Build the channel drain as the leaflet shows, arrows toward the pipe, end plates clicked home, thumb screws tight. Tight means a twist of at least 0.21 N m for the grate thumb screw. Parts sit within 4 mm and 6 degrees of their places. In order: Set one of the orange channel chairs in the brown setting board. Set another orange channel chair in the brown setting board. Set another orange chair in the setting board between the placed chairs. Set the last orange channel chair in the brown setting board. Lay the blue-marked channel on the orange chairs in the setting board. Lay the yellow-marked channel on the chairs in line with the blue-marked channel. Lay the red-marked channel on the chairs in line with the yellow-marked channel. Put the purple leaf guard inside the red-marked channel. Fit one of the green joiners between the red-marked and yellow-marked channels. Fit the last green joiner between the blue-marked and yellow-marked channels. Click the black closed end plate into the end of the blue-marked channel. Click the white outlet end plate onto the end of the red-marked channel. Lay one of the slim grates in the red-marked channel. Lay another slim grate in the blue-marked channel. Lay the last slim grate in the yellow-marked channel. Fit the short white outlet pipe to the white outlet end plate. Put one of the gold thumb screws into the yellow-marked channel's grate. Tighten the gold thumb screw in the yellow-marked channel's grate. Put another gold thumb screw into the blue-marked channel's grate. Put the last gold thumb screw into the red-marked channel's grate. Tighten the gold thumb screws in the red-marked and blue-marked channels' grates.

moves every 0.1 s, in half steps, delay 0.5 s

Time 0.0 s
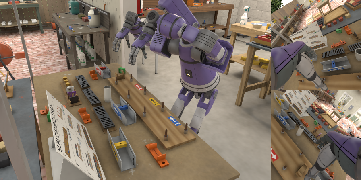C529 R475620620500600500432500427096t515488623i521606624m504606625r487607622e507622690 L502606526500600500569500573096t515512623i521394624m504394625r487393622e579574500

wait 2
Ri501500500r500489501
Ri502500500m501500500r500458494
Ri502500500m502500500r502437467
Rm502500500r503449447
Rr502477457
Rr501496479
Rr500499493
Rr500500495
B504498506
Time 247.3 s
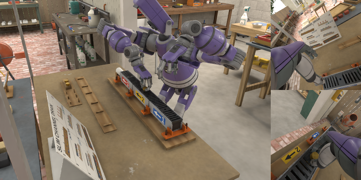C529 R512652533499600499558500419019t514528624i525562626m506563625r490541557e451576604 L536606477500600500580500560071t515496625i524410625m506410626r490460566e618597505

R500500498500602500500
R500500498500614500500e572478427
R500500498500618500500
R500500498500620500500e581506423
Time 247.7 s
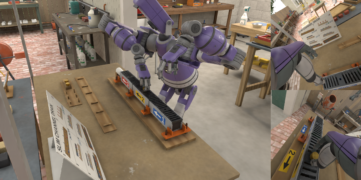C529 R512652533500600500518500402019t514528624i525562626m506563625r490542556e452578602 L536606477500600500580500560071t515496625i524410625m506410626r490460566e618597505

R500500500500620500500e553560422
R500500500500618500500e539590427
R498500502502618500500
R500500502502580502500
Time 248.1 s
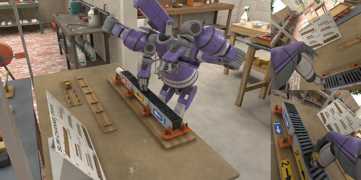C529 R512652533500600500441500419019t514528624i525562626m506563625r490543556e465575588 L536606477500600500580500560071t515496625i524410625m506410626r490460566e618597505

R502500502502532502500
R500500502
hold
Rt504516496i497491497m500493497
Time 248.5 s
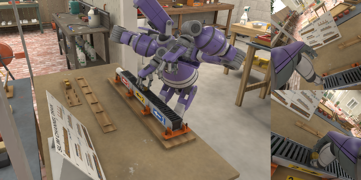C529 R511652533500600499400500494019t514528624i525561626m506563625r490543556e476588574 L536606477500600500580500560071t515496625i524410625m506410626r490460566e618597505

R500500502500496500500t502507499i499496499m500497499
R500500502500490500500t500499500i501500500m500501500
R500500500500480500500i501501500
R500500500500468500500t499498500i500502500m500502500
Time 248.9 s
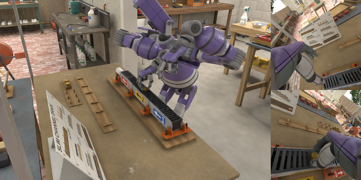C529 R511652533499600499400499508019t515528624i525562626m506563625r490543556e478590572 L536606477500600500580500560071t515496625i524410625m506410626r490460566e618597505

R500500500500440500500t499498500i499502500m500503500
R500500500502410500500t499496500i500505500m500505500e450484537
R500500500502394500500t500497500i500506500m500505500r500498505
R500500500500390500500t500499500i499504500r500497506e428492561
